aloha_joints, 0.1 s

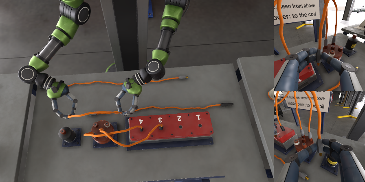R joints 38 -7 89 67 -102 -4, 491 -267 197, 84 40 -38, 47 -88 11, 11, tips 0 -13 144, 12 15 146, -12 15 146. L joints -22 -13 91 74 -46 10, 489 -37 179, 84 -42 -35, -49 -86 -12, 10, tips 0 13 143, 12 -15 146, -12 -15 145. Torso joints 809. Base. Camera 780 28 1040, -41 0 -91, 6 100 -3
[-0.380, -0.234, 1.584, 1.290, -0.810, 0.169, 0.08, 0.000, 0.013, 0.143, 0.012, -0.015, 0.146, -0.012, -0.015, 0.145, 0.657, -0.128, 1.560, 1.161, -1.781, -0.064, 0.09, 0.000, -0.013, 0.144, 0.012, 0.015, 0.146, -0.012, 0.015, 0.146, 0.809, 0.000, 0.000, 0.000]

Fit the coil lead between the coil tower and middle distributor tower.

[-0.573, -0.099, 1.350, 1.729, -0.541, -0.233, 0.00, 0.000, -0.010, 0.131, 0.012, 0.007, 0.136, -0.012, 0.007, 0.136, 0.696, -0.056, 1.358, 1.339, -1.699, -0.219, 0.00, 0.000, 0.013, 0.130, 0.012, -0.009, 0.135, -0.012, -0.007, 0.135, 0.809, 0.000, 0.000, 0.000]
